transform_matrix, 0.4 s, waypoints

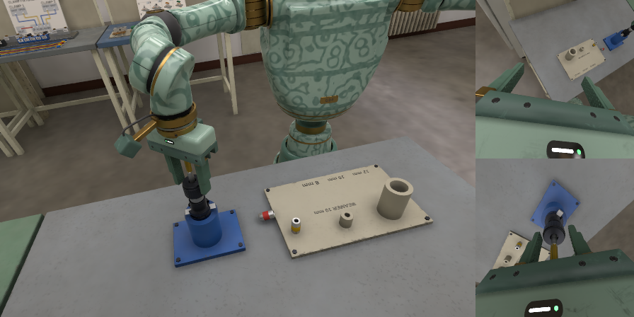R 571 -422 1026, 0 -1 -100, -57 -82 1, 50. L 437 225 1224, 56 -38 -73, -55 -84 2, 110. Base. Camera 943 -341 1363, -78 2 -62, 9 99 -9
right matrix: 0.820 -0.573 -0.003 0.571 -0.573 -0.820 -0.010 -0.422 0.003 0.009 -1.000 1.026; gripper: 0.050
left matrix: 0.619 -0.546 0.565 0.437 -0.391 -0.837 -0.382 0.225 0.682 0.016 -0.732 1.224; gripper: 0.110
base: 0.000 0.000 0.000

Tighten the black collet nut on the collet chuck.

right matrix: 0.963 0.268 -0.001 0.572 0.268 -0.963 -0.011 -0.421 -0.004 0.010 -1.000 1.026
left matrix: 0.618 -0.546 0.565 0.437 -0.391 -0.837 -0.382 0.225 0.682 0.016 -0.731 1.224
